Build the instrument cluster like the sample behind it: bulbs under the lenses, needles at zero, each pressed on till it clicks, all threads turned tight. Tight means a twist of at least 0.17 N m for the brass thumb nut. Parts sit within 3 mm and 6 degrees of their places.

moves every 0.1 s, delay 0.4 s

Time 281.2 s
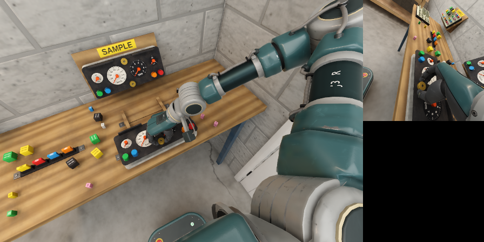C555 R479632317499600500400499497018t515531624i524564625m506564625r490543556l478542551e574543323

R499500499501542500500
R499500499501549500500e476525512
R499500499501555500500
R499500499501557499500e446524520
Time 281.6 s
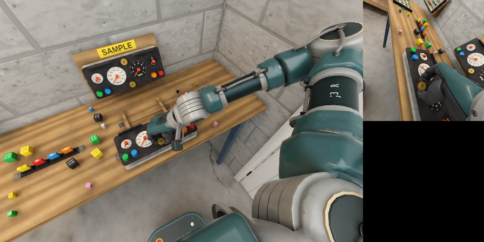C555 R478632316501600500405501531017t514531624i523563625m506563625r490543556l478542551e577553323

R499500499501558499500
R499500499500558499500t504512497e440522510
R499500499500557499500e441501509
R499500499500549498500e448483507
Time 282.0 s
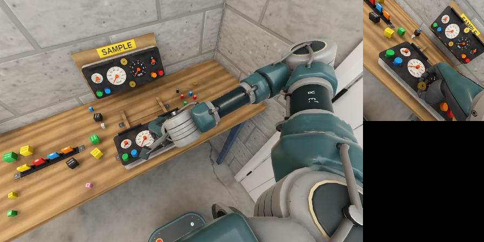C555 R478632316499600499452501587017t514531624i523564625m506564625r490543556l478542551e561564330

R498499499500538498500e461478504
R499499499500523498500e479485502
R499499499500509499500
hold
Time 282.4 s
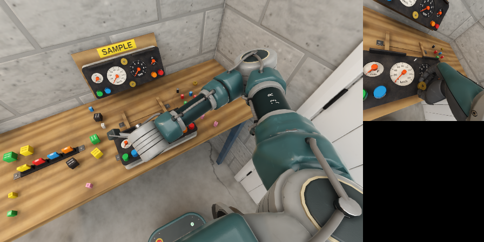C555 R478632316498600498532502595017t514532624i523564625m506564625r490543556l478542551e537565334

hold
R499499499500498499500t502507498i500497499m500496499e498495500
R499499499500495499500t501502500i500499500m500499500e499489501
R499499499500486499500t500499500i500501500m500501500e501482501
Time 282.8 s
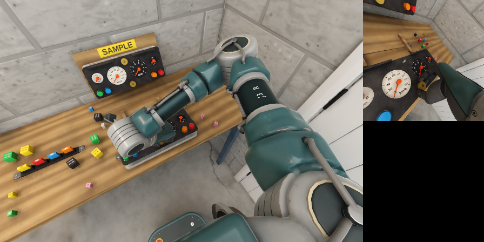C555 R478632316499600499557502582017t514532624i523564625m506564625r490543556l478542551e532562334

R499499499499476499500t500499500i500501500m500501500
R500499499499463500500t500498500i500502500m500502500
R501499499500452500500t500498500i500503500m500502500
R501499498500446500500t500498500
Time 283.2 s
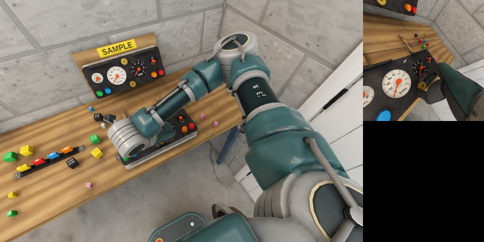C555 R478632316499600499552501585019t514531624i524565625m506565626r490543556l478542551e532557335

R501499498500445500500t500498500
R501499499500445500500e568496483
R501499499501445500500r500499502l500499501
R501500499500445501500t500499500r500498504l500499503e547484479
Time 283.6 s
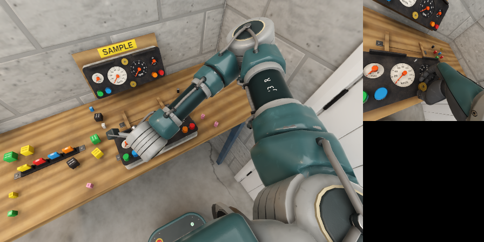C555 R478632316500600499495501600024t514528624i524567625m506568626r490543556l478542551e546550334

R499499500500448501500t501499500i500501500r500497505l500499503
R498498501500462501500t501499500r500499506l501499505e505469493
R498498501500477501500l500500503
R499500500500484501500t500499500r500500504l500500503
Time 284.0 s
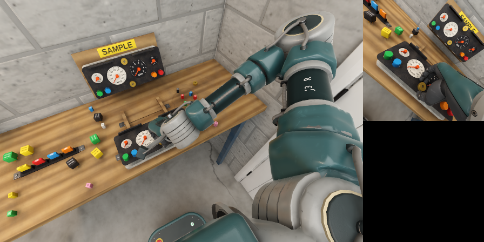C555 R478632316501600500423501563026t514527624i524568625m506568626r490542557l478541552e569545326

R501500500500485500500e493486499
R501500499500485499500e496491499
R500500499500485500500l501499502
R499500499500485500500r500500501
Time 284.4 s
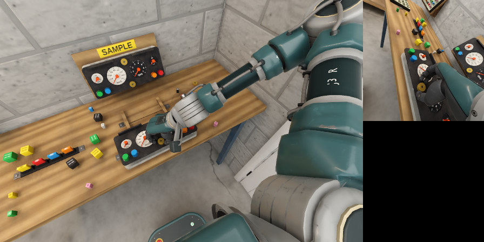C555 R478632316499600500402499517028t515525624i524569625m506568626r490541563l478540557e568535325

R499499499500485500500e497499501
R499500498500485500500
R499500497500485500500
R500500497500485500500e516530500
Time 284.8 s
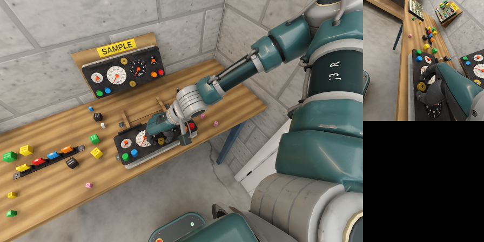C555 R479631317499600500400499495029t515525624i524569625m506568626r490540565l479539559e566531325

R500500498500485500500
R500500498500485500500e510525500
R499500499500485500500e507525500
R500500499500478500500e501527502
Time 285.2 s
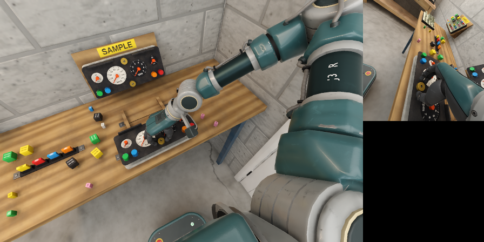C555 R478631317499600500404499473029t515525624i524569625m506568626r490540566l479539560e570538325

R500500499501462500500
R499500500501450500500
R498500499500445500500
R499500499500445500500e455507514
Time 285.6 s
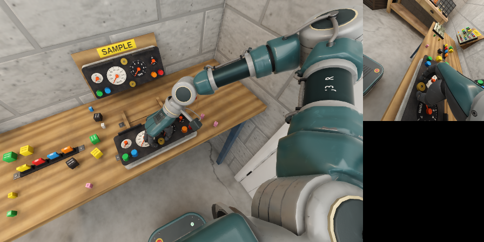C555 R478631317499600500413499451029t515525624i524569625m506568626r491540566l479539560e571548326

R499500499500445500500
R499499499500445499500e451498510
R499500499501445499500
R500500499501445500500e457494503
